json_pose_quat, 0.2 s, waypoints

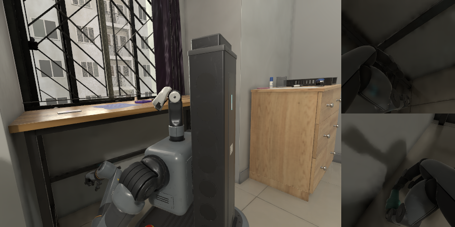R 614 -511 19, 53 -4 -85, -21 -97 -9, 20, tips 17 20 123, 25 68 124, 6 45 64, -14 43 57. L 582 73 303, 32 1 -95, -95 1 -32, 18, tips 17 -22 124, 26 -70 125, 6 -44 75, -13 -40 66. Base. Camera -271 582 854, 50 -85 -16, -86 -50 -5
{"right": {"position": [0.614, -0.511, 0.019], "rotation": [0.013, -0.954, 0.113, -0.277], "gripper": 0.020, "thumb": [0.017, 0.020, 0.123], "index": [0.025, 0.068, 0.124], "middle": [0.006, 0.045, 0.064], "ring": [-0.014, 0.043, 0.057]}, "left": {"position": [0.582, 0.073, 0.303], "rotation": [0.116, -0.693, 0.703, -0.110], "gripper": 0.018, "thumb": [0.017, -0.022, 0.124], "index": [0.026, -0.070, 0.125], "middle": [0.006, -0.044, 0.075], "ring": [-0.013, -0.040, 0.066]}, "base": [0.000, 0.000, 0.000]}

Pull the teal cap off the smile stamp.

{"right": {"position": [0.604, -0.501, 0.039], "gripper": 0.005, "thumb": [0.020, 0.033, 0.121], "index": [0.025, 0.057, 0.121], "ring": [-0.013, 0.042, 0.056]}, "left": {"rotation": [0.117, -0.691, 0.705, -0.114], "gripper": 0.019, "index": [0.026, -0.070, 0.124], "middle": [0.006, -0.044, 0.074]}}
